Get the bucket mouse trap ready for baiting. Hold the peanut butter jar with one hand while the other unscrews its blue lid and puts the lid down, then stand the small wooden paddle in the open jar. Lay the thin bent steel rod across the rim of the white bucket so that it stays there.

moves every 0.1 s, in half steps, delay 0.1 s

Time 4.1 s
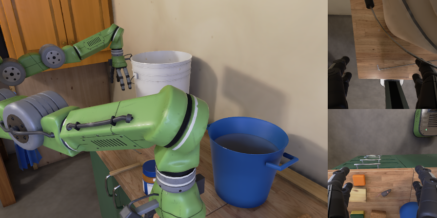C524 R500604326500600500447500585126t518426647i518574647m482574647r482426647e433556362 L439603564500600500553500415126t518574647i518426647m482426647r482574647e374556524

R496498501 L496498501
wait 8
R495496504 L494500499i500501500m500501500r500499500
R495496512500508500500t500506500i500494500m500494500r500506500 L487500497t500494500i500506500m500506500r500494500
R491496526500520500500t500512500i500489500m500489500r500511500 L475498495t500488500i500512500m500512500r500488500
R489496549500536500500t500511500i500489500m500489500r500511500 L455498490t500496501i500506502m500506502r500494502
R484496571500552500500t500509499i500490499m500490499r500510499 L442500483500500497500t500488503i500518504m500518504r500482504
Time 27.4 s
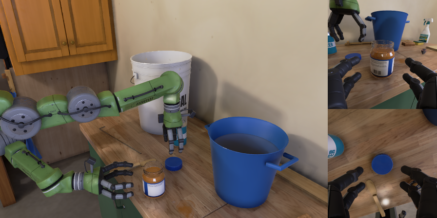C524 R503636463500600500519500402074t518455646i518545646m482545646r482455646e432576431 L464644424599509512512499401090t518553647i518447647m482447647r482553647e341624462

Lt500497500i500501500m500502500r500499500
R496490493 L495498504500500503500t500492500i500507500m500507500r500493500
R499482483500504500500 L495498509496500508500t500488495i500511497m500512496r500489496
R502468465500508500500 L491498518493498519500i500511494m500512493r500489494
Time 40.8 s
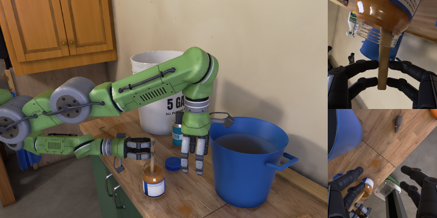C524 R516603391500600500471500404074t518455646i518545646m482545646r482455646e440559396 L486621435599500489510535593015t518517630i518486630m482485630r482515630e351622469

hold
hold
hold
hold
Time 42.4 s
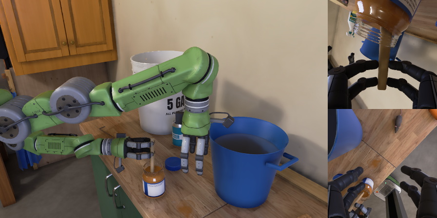C524 R516603391500600500471500404074t518455646i518545646m482545646r482455646e440559396 L486621435599500489510535593015t518517630i518486630m482485630r482516630e351622469

hold
Lr500496499
Lt500499499i500502499
hold
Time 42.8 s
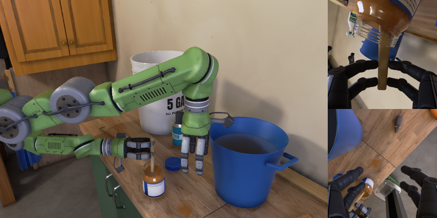C524 R516603391500600500471500404074t518455646i518545646m482545646r482455646e440559396 L486621435599500489510535593015t518517630i518486631m482485630r482515630e351622469

hold
Lm500503499
hold
hold
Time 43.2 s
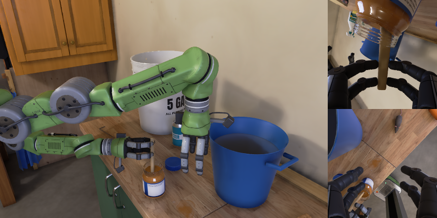C524 R516603391500600500471500404074t518455646i518545646m482545646r482455646e440559396 L486621435599500489510535593015t518517630i518486630m482485630r482515631e351622469

hold
hold
hold
hold
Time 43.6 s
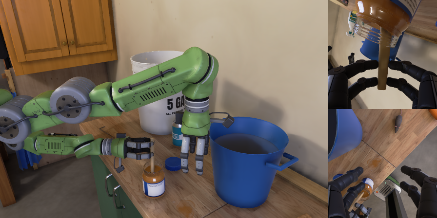C524 R516603391500600500471500404074t518455646i518545646m482545646r482455646e440559396 L486621435599500489510535593015t518517630i518486630m482485630r482515631e351622469

hold
hold
hold
hold
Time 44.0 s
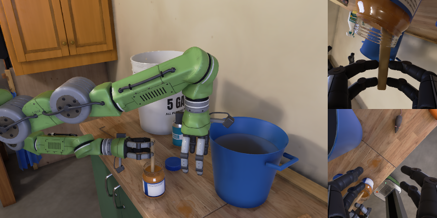C524 R516603391500600500471500404074t518455646i518545646m482545646r482455646e440559396 L486621435599500489510535593015t518517630i518486630m482485630r482515631e351622469

hold
hold
hold
hold
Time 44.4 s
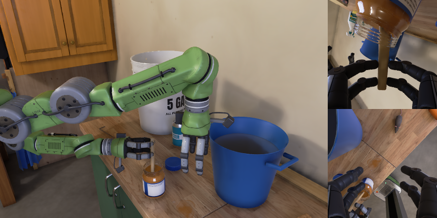C524 R516603391500600500471500404074t518455646i518545646m482545646r482455646e440559396 L486621435599500489510535593015t518517630i518486630m482485630r482515631e351622469

hold
hold
hold
hold
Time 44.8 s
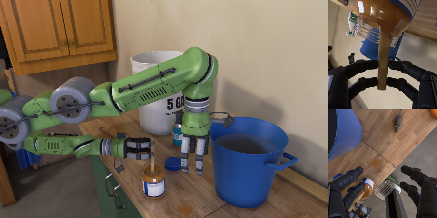C524 R516603391500600500471500404074t518455646i518545646m482545646r482455646e440559396 L486621435599500489510535593015t518517630i518486630m482485630r482515631e351622469

hold
hold
hold
hold
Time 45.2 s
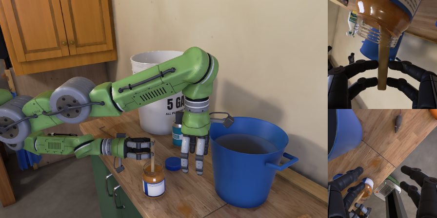C524 R516603391500600500471500404074t518455646i518545646m482545646r482455646e440559396 L486621435599500489510535593015t518517630i518486630m482485630r482515631e351622469

hold
hold
hold
hold
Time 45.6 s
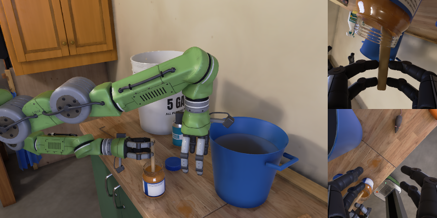C524 R516603391500600500471500404074t518455646i518545646m482545646r482455646e440559396 L486621435599500489510535593015t518517630i518486630m482485630r482515631e351622469

hold
hold
hold
Lm500502499r500498499
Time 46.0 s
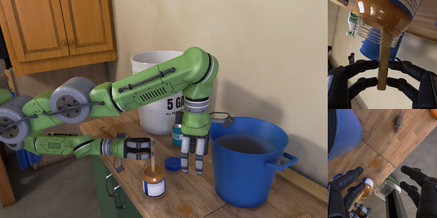C524 R516603391500600500471500404074t518455646i518545646m482545646r482455646e440559396 L486621435599500489510535593015t518517630i518486630m482485630r482515631e351622469

Lt500499500i500500501m500501500r500499500
Lt500501500i500499500m500499500r500501500
Lt500502500i500498500m500498500r500502500
Lt500503500i500497500m500497500r500503500
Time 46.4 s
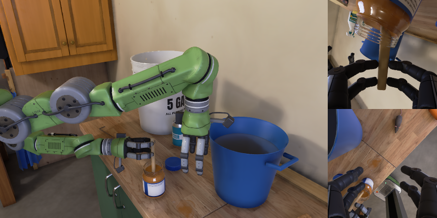C524 R516603391500600500471500404074t518455646i518545646m482545646r482455646e440559396 L486621435599500489510535593017t518518630i518485631m482484631r482516631e351622469

Lt500503500i500497500m500497500r500503500
Lt500508501i500491500m500492500r500509500
Lt500512502i500486500m500488500r500513500
Lt500509501
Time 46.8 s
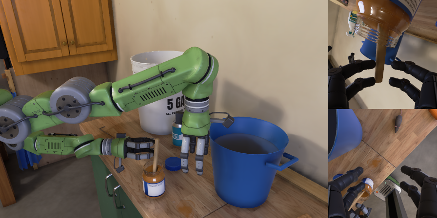C524 R516603391500600500471500404074t518455646i518545646m482545646r482455646e440559396 L486621435599500489510535593030t518525631i518478631m482478631r482523631e351622469

hold
L493498501
L484498503
L470496504t500499499
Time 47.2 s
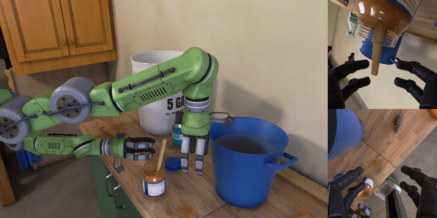C524 R516603391500600500471500404074t518455646i518545646m482545646r482455646e440559396 L486621435599500489510535593047t518532631i518469631m482470631r482531631e351623469

L453492506
L438494510497500503500
L433494517492500506500
L436500530485498513500
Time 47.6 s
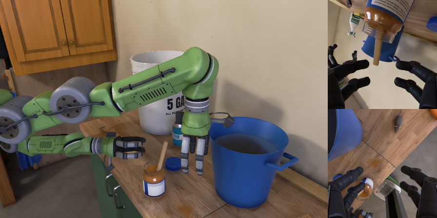C524 R516603391500600500471500404074t518455646i518545646m482545646r482455646e440558396 L476621436599502489509537592046t518531631i518469631m482469631r482531631e343626471

L446504545475496521500
L457510557466494531500
L466514565458492537500
L470516570457488542500
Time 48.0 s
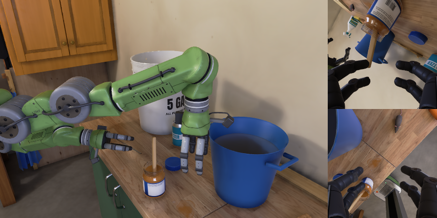C524 R516603391500600500471500404074t518455646i518545646m482545646r482455646e440558396 L465623446598518490498556583046t518531631i518469631m482469631r482531631e333630476

L471516571457484542500
L469516572456482544500
L469518572458478543500
L471516571461474543500
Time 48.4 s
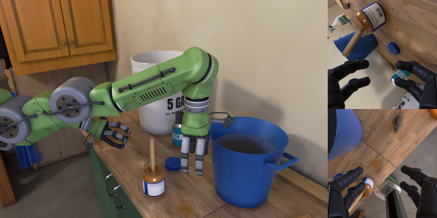C524 R516603391500600500471500404074t518455646i518545646m482545646r482455646e440558396 L459628461589545490469574560046t518531631i518469631m482469631r482531631e332629480

L472518573462470545500
L473516574463466544500
L472516576468464543500
L472518576471462543500
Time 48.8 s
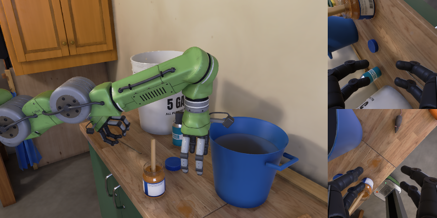C524 R516603391500600500471500404074t518455646i518545646m482545646r482455646e440559396 L452632476573568492436572528046t518531631i518469631m482469631r482531631e337627483

L472520576471458543500
L473520574473456543500
L473518574479456544500
L473518574483454543500
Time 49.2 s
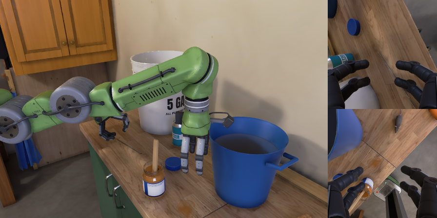C524 R516603391500600500471500404074t518455646i518545646m482545646r482455646e440559396 L446637492551586494414551492046t518531631i518469631m482469631r482531631e346622487

L472520573485452541500
L471520574488450541500
L472520573492450540500
L474518569495452538500
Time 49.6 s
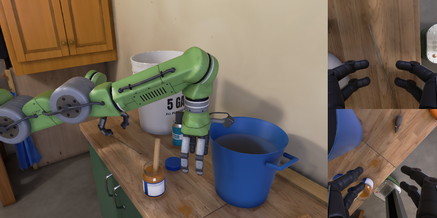C524 R516603391500600500471500404074t518455646i518545646m482545646r482455646e440559396 L440642508524597498412521457046t518531631i518469631m482469631r482531631e355615493

L475516560497456534500
L480512548501466526500
L486506530501478517500
L490502516501488510500
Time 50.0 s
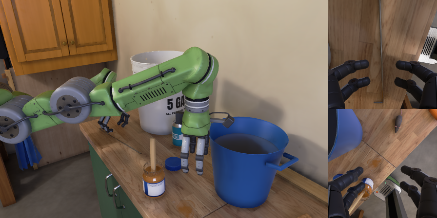C524 R516603391500600500471500404074t518455646i518545646m482545646r482455646e440559396 L435646519502600500426502433046t518531631i518469631m482469631r482531631e363608499

hold
hold
hold
hold
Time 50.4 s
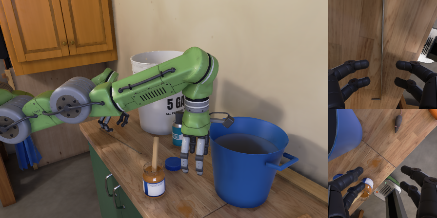C524 R516603391500600500471500404074t518455646i518545646m482545646r482455646e440559396 L435646520499600500428499430046t518531631i518469631m482469631r482531631e364607500

hold
hold
hold
hold
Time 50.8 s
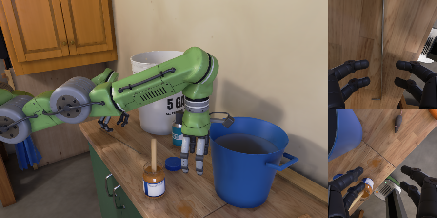C524 R516603391500600500471500404074t518455646i518545646m482545646r482455646e440559396 L435646520499600500428500430046t518531631i518469631m482469631r482531631e364607500

hold
hold
hold
hold
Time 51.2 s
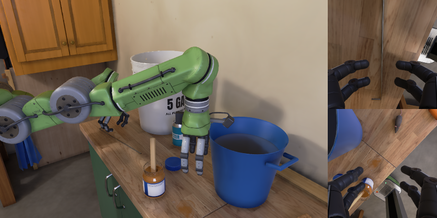C524 R516603391500600500471500404074t518455646i518545646m482545646r482455646e440559396 L435646520499600500428500431046t518531631i518469631m482469631r482531631e364607500

hold
hold
hold
hold
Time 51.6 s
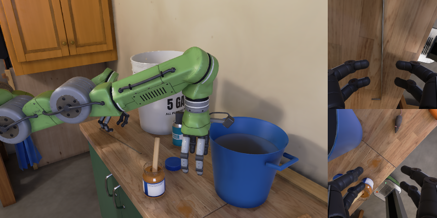C524 R516603391500600500471500404074t518455646i518545646m482545646r482455646e440559396 L435646520499600500428500431046t518531631i518469631m482469631r482531631e364607500

hold
hold
hold
hold
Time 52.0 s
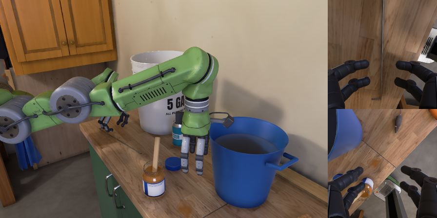C524 R516603391500600500471500404074t518455646i518545646m482545646r482455646e440559396 L435646520499600500428500431046t518531631i518469631m482469631r482531631e364607500

hold
hold
hold
L497504503t500495500i500504500m500504500r500497499
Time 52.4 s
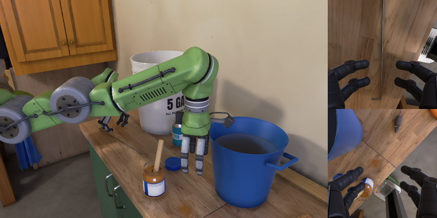C524 R516603391500600500471500404074t518455646i518545646m482545646r482455646e440559396 L435646520499600500428500431046t518531631i518469631m482469631r482531631e364607500

L497512503t500489500i500510500m500510500r500492499
L497522500t500488500i500512500m500512500r500488500
L497532500t500494500i500508500m500504500r500491500
L497542500t500502499i500502498m500502498r500498498
